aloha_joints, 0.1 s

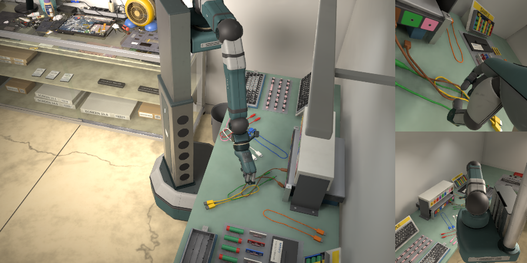R joints 95 77 77 -12 -4, 18 -638 48, -4 0 -100, -3 -100 0, 11, tips 18 28 106, 17 66 108, 6 43 74. Torso joints 858. Base. Camera -495 -1496 1255, 24 68 -69, 95 -33 0
[1.657, 1.349, 1.347, -0.205, -0.071, 0.11, 0.018, 0.028, 0.106, 0.017, 0.066, 0.108, 0.006, 0.043, 0.074, 0.858, 0.000, 0.000, 0.000]

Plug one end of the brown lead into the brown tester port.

[1.651, 1.360, 1.337, -0.207, -0.065, 0.11, 0.018, 0.029, 0.106, 0.017, 0.066, 0.108, 0.006, 0.043, 0.073, 0.858, 0.000, 0.000, 0.000]
